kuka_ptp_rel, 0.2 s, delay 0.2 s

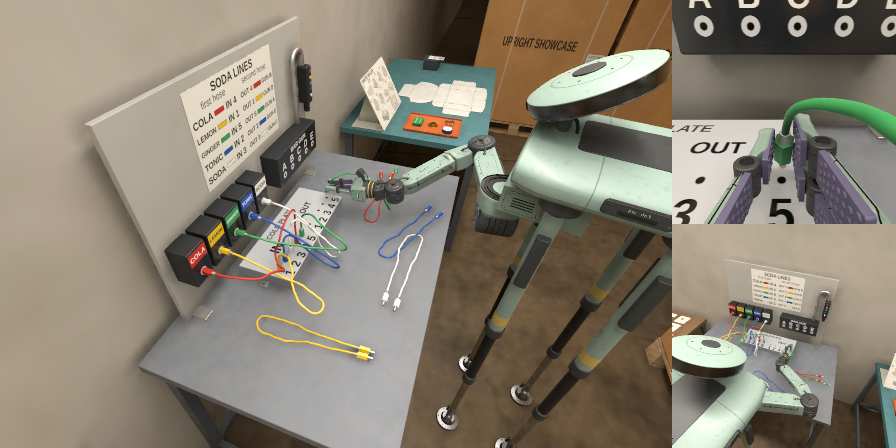R joints 73 93 -105 132 -8 -47 -80, 809 2 103, 97 21 -16, 21 -98 0, 15. Torso joints 618. Base. Camera 170 938 915, 41 -62 -66, -84 -55 -1

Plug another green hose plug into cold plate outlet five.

PTP_REL {A1 -1.32, A2 4.25, A3 0.42, A4 -0.63, A5 6.48, A6 0.97, A7 -0.71}
GRIP(0.4)
